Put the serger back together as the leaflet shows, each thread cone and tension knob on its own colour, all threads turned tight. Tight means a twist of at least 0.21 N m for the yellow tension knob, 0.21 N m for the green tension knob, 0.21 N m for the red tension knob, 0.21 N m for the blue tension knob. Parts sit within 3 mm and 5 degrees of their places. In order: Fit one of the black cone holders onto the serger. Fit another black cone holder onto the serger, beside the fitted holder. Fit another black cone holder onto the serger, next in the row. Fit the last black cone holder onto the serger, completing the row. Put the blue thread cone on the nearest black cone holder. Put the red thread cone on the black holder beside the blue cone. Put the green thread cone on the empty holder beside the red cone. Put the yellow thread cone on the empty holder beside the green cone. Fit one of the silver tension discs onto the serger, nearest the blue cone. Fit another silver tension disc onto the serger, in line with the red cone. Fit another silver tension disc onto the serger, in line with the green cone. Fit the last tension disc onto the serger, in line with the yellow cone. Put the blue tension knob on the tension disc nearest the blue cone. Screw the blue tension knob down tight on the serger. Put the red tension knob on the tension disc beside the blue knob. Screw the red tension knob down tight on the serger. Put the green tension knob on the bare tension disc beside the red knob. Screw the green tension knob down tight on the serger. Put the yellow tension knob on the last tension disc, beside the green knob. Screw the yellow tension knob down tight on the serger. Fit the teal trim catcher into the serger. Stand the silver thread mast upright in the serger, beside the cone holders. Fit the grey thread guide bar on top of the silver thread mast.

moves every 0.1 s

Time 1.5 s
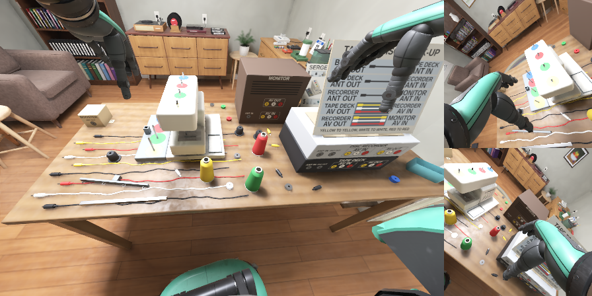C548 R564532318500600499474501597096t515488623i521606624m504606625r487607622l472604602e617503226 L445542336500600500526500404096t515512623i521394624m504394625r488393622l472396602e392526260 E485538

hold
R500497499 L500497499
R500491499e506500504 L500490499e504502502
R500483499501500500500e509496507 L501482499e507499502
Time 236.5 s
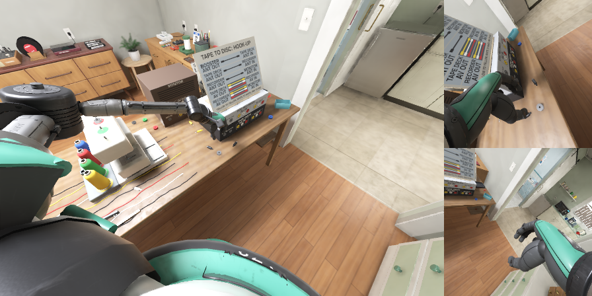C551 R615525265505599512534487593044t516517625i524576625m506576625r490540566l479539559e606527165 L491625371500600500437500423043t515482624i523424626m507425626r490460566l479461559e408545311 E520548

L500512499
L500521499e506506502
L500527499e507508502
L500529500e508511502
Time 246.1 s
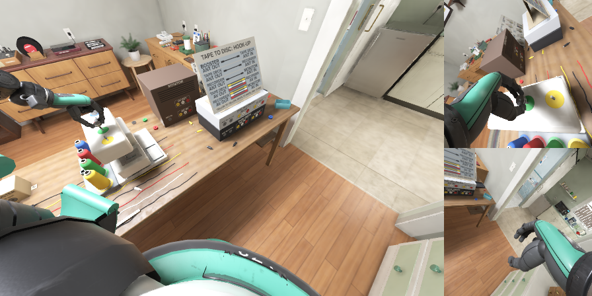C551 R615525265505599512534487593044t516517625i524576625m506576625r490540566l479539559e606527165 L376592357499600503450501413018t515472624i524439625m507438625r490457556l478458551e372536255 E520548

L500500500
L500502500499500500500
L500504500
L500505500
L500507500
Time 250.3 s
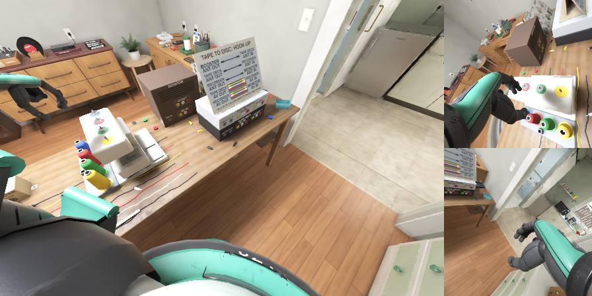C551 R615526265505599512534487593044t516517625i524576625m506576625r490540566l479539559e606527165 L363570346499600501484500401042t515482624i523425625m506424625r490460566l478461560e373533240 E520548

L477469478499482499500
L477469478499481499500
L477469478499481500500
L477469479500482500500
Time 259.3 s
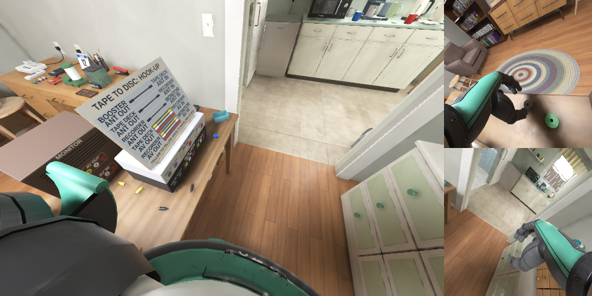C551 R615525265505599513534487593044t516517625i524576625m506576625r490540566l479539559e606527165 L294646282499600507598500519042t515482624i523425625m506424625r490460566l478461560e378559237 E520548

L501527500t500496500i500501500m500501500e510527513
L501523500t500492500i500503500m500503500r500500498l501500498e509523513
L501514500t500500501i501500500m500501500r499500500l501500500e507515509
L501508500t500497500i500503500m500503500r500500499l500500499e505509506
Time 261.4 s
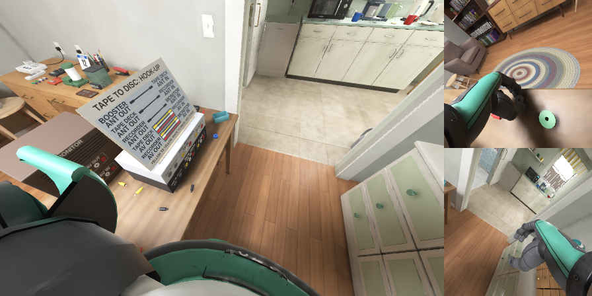C551 R615526265505599512534487593044t516517625i524576625m506576625r490540566l479539559e606527165 L294658282499600507598500518019t515470624i524438625m506435624r490460564l479461557e383570243 E520548

Lr500500497l501499498
Ll501500498
Li500502500r500500497l500500498
Lr500500497l500500498
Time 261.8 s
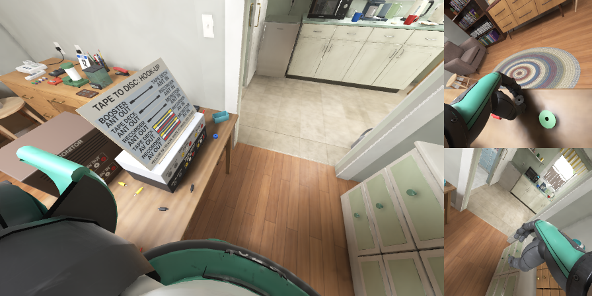C551 R615526265505599512534487593044t516517625i524576625m506576625r490540566l479539559e606528165 L294658282499600507598500518019t516471624i524438625m506435624r490460561l479460555e383570243 E520548

L500499500
L498496499t500493498i499504499m500504499r500499498l500499498
L496491498e500500496
L492481496e499498492
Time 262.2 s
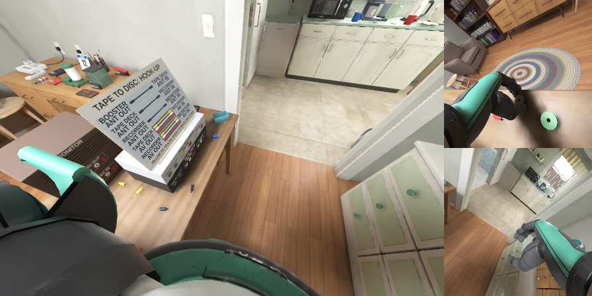C551 R615526265505599512534487593044t516517625i524576625m506576625r490540566l479539559e606528165 L294657282499600507598500518019t516470624i524438625m507435625r490460558l479460553e383570242 E520548

L489471494r500499499l500499499
L491459495
L496452498e493476477
L506450504t500492498m499505499r499499499e495475474
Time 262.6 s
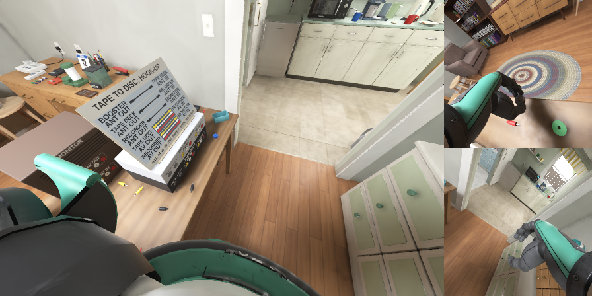C551 R615526265505599512534487593044t516517625i524576625m506576625r490540566l479539559e606527165 L290640280498600507598500519019t515470624i524438625m507435625r490459557l478459551e381563235 E520548

L516451510t500491498i499504499
L525453515t501490498i499505499m500506498r500499499
L529454518500500499500r500499499
L531455518
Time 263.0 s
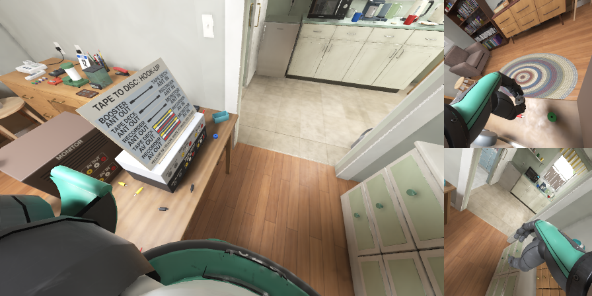C551 R615526265505599512534487593044t516517625i524576625m506576625r490540566l479539559e606527165 L299620286498600507598501519018t515470624i523439625m506436625r490457556l478459551e380555225 E520548

L530455518t500489497
L529454517
L527453516
L525451515e497491501
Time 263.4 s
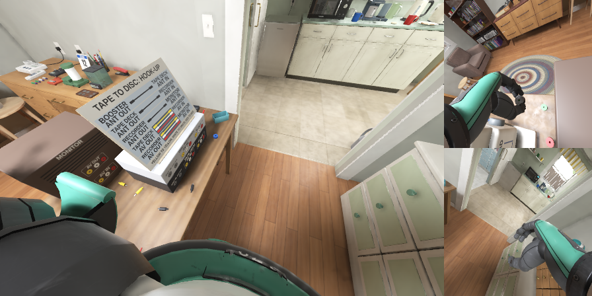C551 R615526265505599512534487593044t516517625i524576625m506576625r490540566l479539559e606527165 L311600293498600507598501519018t515470624i523439625m507436625r490457556l478459551e380549220 E520548

L524450515499499498500
L524450514
L524450514
L522452513
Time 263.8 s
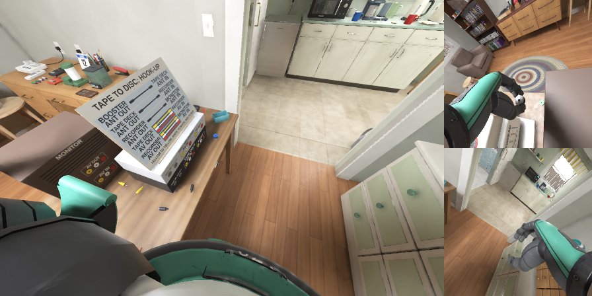C551 R615525265505599512534487593044t516517625i524576625m506576625r490540566l479539559e606527165 L321579298499600506598500520018t515470624i523439625m507436625r490457556l478459551e378544222 E520548

L520456513
L516466510
L510477507e496498508
L505489503
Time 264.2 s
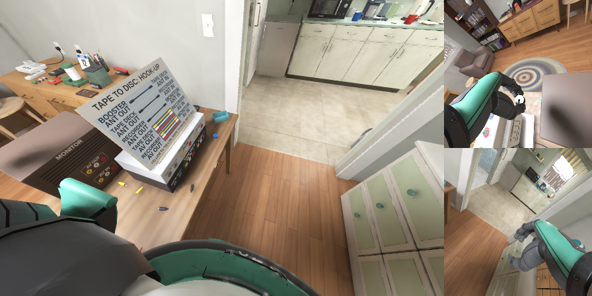C551 R615526265505599512534487593044t516517625i524576625m506576625r490540566l479539559e606527165 L328564302499600506598500520018t515470624i523439625m507436625r490457556l478459551e376541226 E520548

hold
L500500500
hold
hold
B498496506
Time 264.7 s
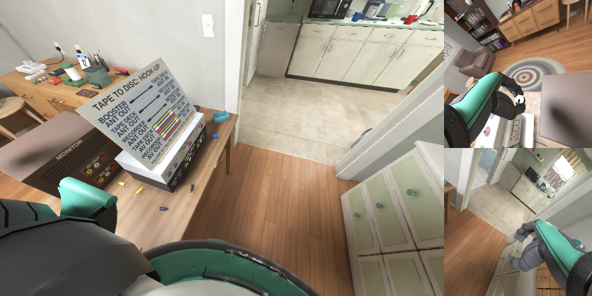C551 R615526265505599512534487593044t516517625i524576625m506576625r490540566l479539559e606527165 L328563303499600506598499520018t515470624i523439625m507436625r490457556l478459551e376541227 E520548

B495490518
B491482531
L503496497501500500500 B487475542
B484469551
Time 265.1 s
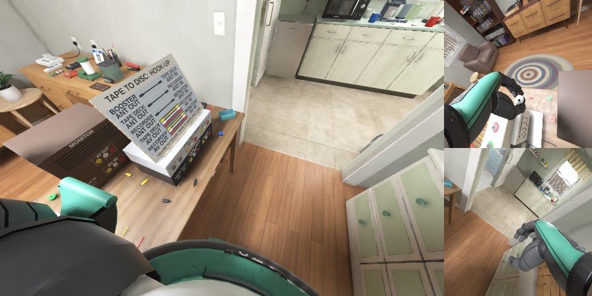C551 R615525265505599512534487593044t516517625i524576625m506576625r490540566l479539559e609527165 L328564303500600506598499520018t515470624i523439625m507436625r490457556l478459551e378541222 E520548

Lt501490497m499507497 B483465559
L501499499 B482461565
B480459569
B480459569
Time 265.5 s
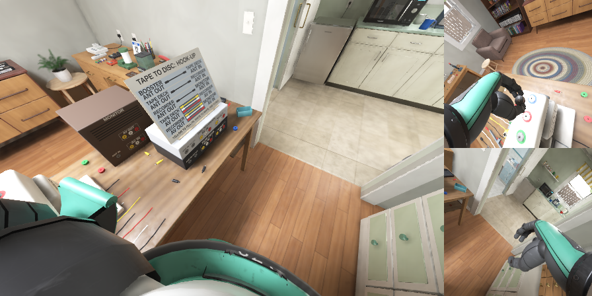C551 R615526265505599512534487593044t516517625i524576625m506576625r490540566l479539559e606527165 L328564303500600507598499520018t515470624i523439625m506436625r490457556l478459551e377541227 E520548

B481460567
B483463562
B484468554
B487474544
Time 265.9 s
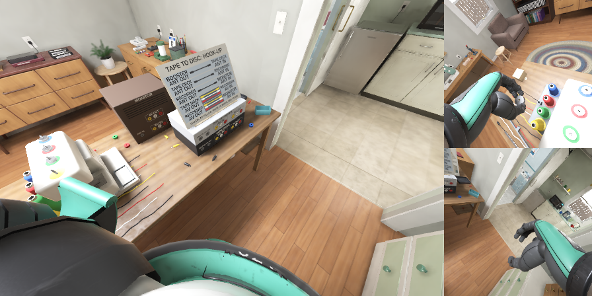C551 R615526265504599513534487593044t516517625i524576625m506576625r490540566l479539559e605528166 L328563303500600507598499520018t515470624i523439625m506436625r490457556l478459551e376541228 E520548

B490480534
B493488522
hold
hold
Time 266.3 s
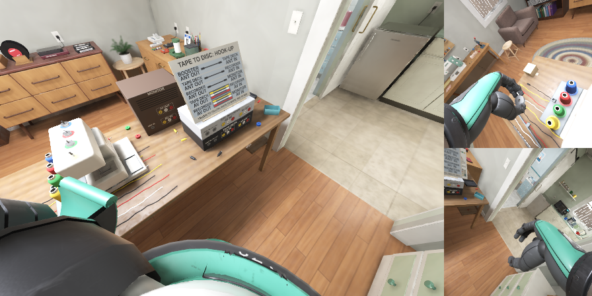C551 R615526265504599513534487593044t516517625i524576625m506576625r490540566l479539559e605527166 L328563303499600507598499520018t515470624i523439625m506436625r490457556l478459551e376541227 E520548

hold
hold
hold
hold
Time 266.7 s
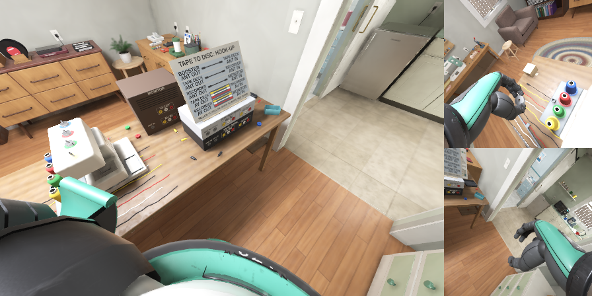C551 R615526265505599512534487593044t516517625i524576625m506576625r490540566l479539559e606527165 L328563303500600507598499520018t515470624i523439625m506436625r490457556l478459551e376541227 E520548

hold
hold
L500501501
L506504504
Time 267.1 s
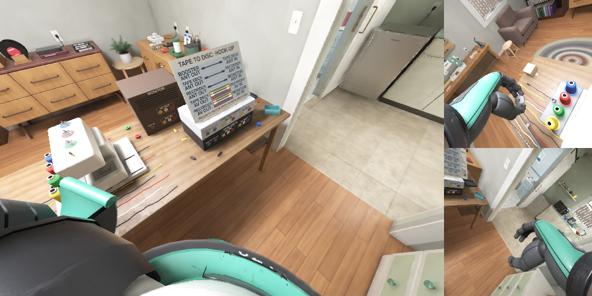C551 R615526265505599512534487593044t516517625i524576625m506576625r490540566l479539559e606527165 L328563303500600507598499520018t515470624i523439625m506436625r490457556l478459551e376541227 E520548

L514507508
L523513514
L531518519e498492505
L537522523e496483509
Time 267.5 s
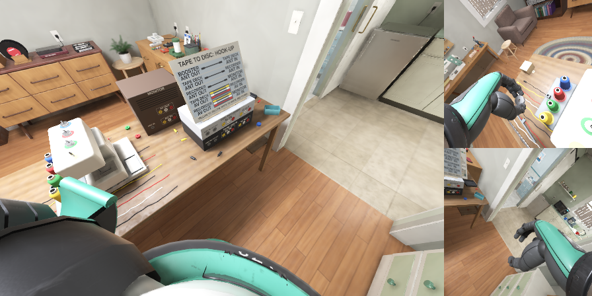C551 R615526265505599513534487593044t516517625i524576625m506576625r490540566l479539559e606527165 L337569309499600507598499520018t515470624i523439625m506436625r490457556l478459551e376540228 E520548

L539523524499499499500t499490497m500506498e495483513
Re500498500 L540523524e495485519
L540524524e494488522
Re499498498 L538522523
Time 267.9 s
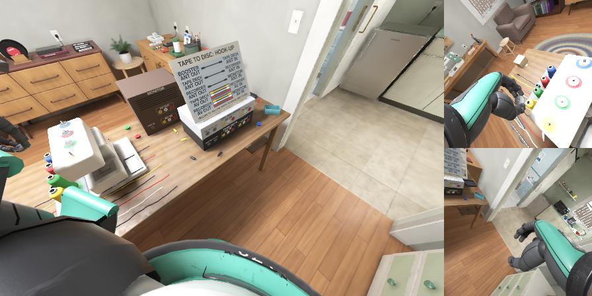C551 R615526265505599513534487593044t516517625i524576625m506576625r490540566l479539559e606527165 L354579318500600506598499521018t514470624i523439625m506436625r490457556l478459551e373534236 E520548

L534522520500499499500e496498526
L527517516e498500524
L518509512
L509505506
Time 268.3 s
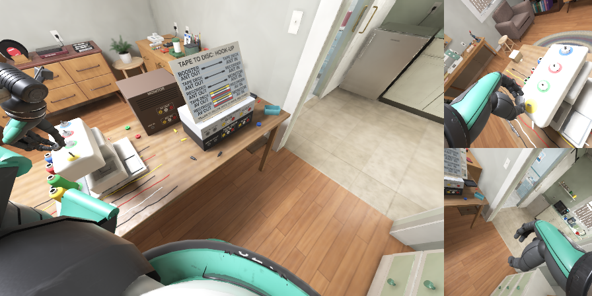C551 R615526265505599512534487593044t516517625i524576625m506576625r490540566l479539559e606528165 L366587325500600506598498522018t514470624i523439625m506436625r490457556l478459551e372533245 E520548

hold
L500500499
hold
hold
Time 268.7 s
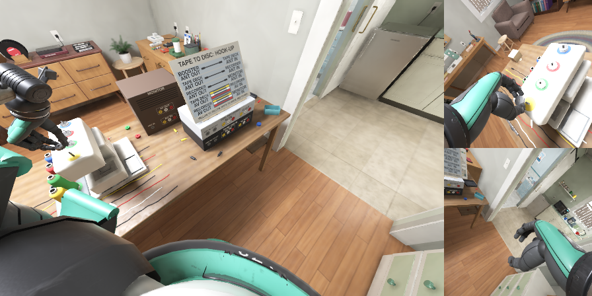C551 R615526265505599513534487593044t516517625i524576625m506576625r490540566l479539559e606528165 L366587326501600506598498522018t514470624i523439625m506436625r490457556l478459551e372533246 E520548

hold
L500501502499500501500
L501503502498500502500t501490498
L501507502498500502500
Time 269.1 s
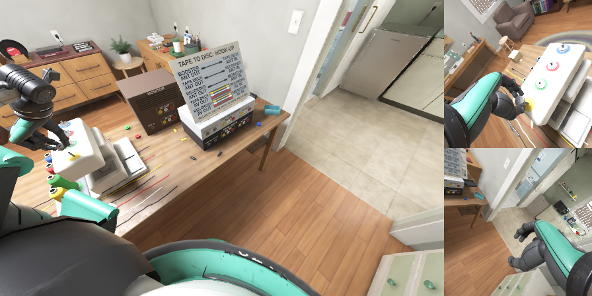C551 R615526265505599513534487593044t516517625i524576625m506576625r490540566l479539559e606528165 L366587326500600505598499522018t514470624i523439625m506436625r490457556l478459551e372533247 E520548

L500509502498500502500
L500509502498500502500
L500508501
hold
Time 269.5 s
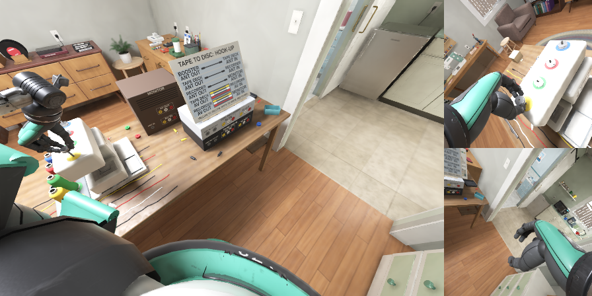C551 R615526265505599512534487593044t516517625i524576625m506576625r490540566l479539559e606528165 L366592327497600502598502522018t514470624i523439625m506436625r490457556l478459551e372533249 E520548

L500501500
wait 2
L500501500
L501502500
L501503500
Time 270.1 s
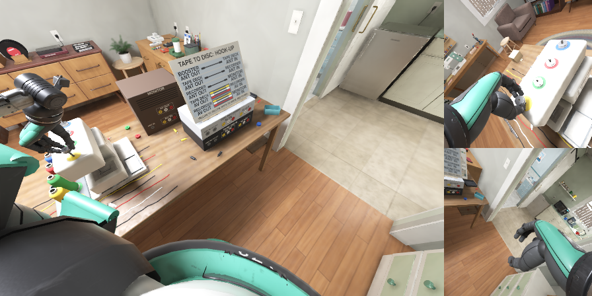C551 R615526265505599512534487593044t516517625i524576625m506576625r490540566l479539559e606528165 L366592327497600503598502522018t514470624i523439625m506436625r490457556l478459551e372533249 E520548

L500505500
L500507500500500499500
L500509499
L500511500
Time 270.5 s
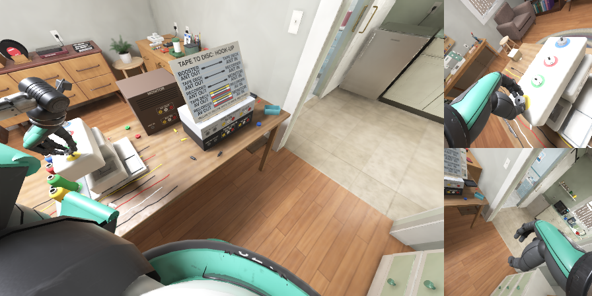C551 R615526265505599512534487593044t516517625i524576625m506576625r490540566l479539559e606528165 L367595327498600503598501522018t514470624i523439625m506436625r490457556l478459551e372533250 E520548

L500512500
L500509500
L501506500
hold
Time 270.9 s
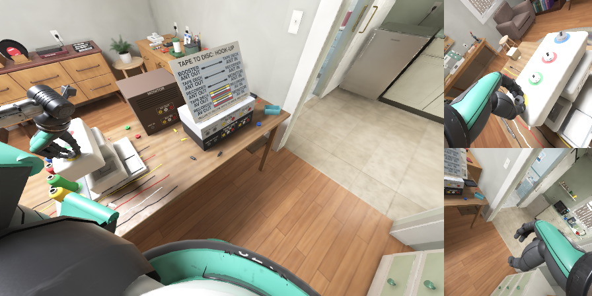C551 R615526265505599512534487593044t516517625i524576625m506576625r490540566l479539559e606528165 L367599326498600503598501522017t515470624i523440625m506436625r490457556l478459551e372532251 E520548

hold
Lt501493498i500502499m500506498
Lt500498500i500501500m500502500
L500500500t500501500i500499500m500499500
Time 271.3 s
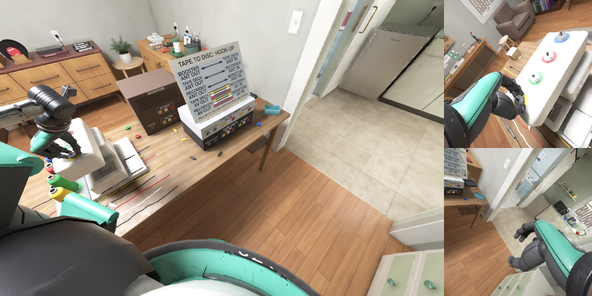C551 R615526265505599512534487593044t516517625i524576625m506576625r490540566l479539559e606528165 L367599327498600503598501522018t515470624i524439625m506435625r490457556l478459551e372532251 E520548

Lt500502500m500499500
Lt500502500i500498500m500498500
Lt500503500i500498500m500498500
Lt500506500i500492500m500494500r500501501l500501501
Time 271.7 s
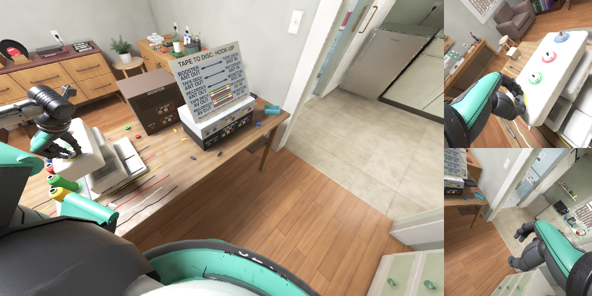C551 R615526265505599512534487593044t516517625i524576625m506576625r490540566l479539559e606528165 L367599327498600503598501522022t515472624i524437625m506433625r490457556l478459551e372532251 E520548

Lt500508500i500491500m500492500r500501502l500501504
Lt500508500i500493500m500494500r500502506l500501503
Lm500498500r500501504l501501506
L500499500r500502504l501501504
